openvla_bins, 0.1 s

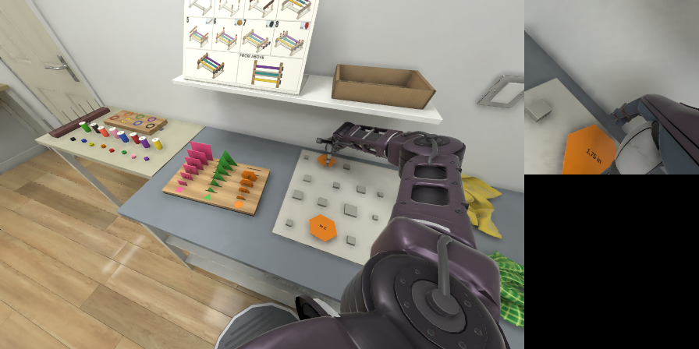R 292 -88 775, 1 67 75, 25 -72 64, 80, tips 12 -7 104, 20 86 105, 6 85 106, -8 34 56, -18 32 50. Base. Head -28 47. Camera 557, 0 -68 -73

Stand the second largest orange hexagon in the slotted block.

128 132 131 128 129 129 252 128 128 128 128 128 128 128 128 128 128 128 128 128 128 128 128 128 128 128 128
